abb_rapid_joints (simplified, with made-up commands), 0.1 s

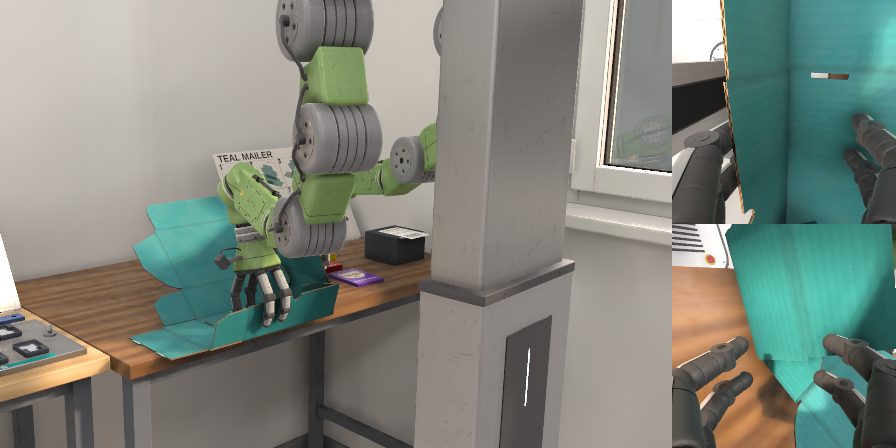R joints 17 -3 53 30 90 -128 -50, 470 -138 873, -12 74 -66, 23 66 71, 64, tips 18 -38 146, 18 42 147, -18 36 146, -18 -38 146. L joints -22 -17 37 79 65 -147 -101, 340 66 833, -25 -1 -97, 97 -7 -25, 70, tips 19 67 147, 18 -19 148, -18 -21 146, -18 66 146. Torso joints 785. Base. Camera -719 1044 1324, 66 -73 -21, -74 -67 2
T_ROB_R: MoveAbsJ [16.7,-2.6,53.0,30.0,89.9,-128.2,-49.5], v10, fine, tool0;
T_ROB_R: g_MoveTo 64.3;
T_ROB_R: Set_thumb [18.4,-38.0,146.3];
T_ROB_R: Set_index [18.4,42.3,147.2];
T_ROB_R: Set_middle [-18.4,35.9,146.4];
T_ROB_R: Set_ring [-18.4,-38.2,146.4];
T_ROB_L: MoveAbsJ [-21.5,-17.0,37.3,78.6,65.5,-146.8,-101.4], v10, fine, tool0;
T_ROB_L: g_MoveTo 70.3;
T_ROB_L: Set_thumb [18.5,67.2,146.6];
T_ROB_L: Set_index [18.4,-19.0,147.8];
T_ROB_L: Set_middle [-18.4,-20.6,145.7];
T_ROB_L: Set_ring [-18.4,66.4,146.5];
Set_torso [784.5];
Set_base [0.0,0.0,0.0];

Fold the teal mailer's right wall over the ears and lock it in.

T_ROB_R: MoveAbsJ [15.6,4.2,48.9,26.6,89.6,-130.7,-52.8], v300, fine, tool0;
T_ROB_R: g_MoveTo 69.1;
T_ROB_R: Set_thumb [18.4,-38.1,146.3];
T_ROB_R: Set_index [18.4,46.4,147.2];
T_ROB_R: Set_middle [-18.4,37.4,146.4];
T_ROB_R: Set_ring [-18.4,-37.8,146.4];
T_ROB_L: MoveAbsJ [-20.9,-14.8,36.6,74.1,67.4,-148.1,-101.0], v200, fine, tool0;
T_ROB_L: g_MoveTo 54.8;
T_ROB_L: Set_thumb [18.2,65.4,147.4];
T_ROB_L: Set_index [18.4,-12.5,145.8];
T_ROB_L: Set_middle [-18.4,-14.4,146.2];
T_ROB_L: Set_ring [-18.4,71.0,146.0];
Set_torso [783.7];
Set_base [0.0,0.2,0.0];
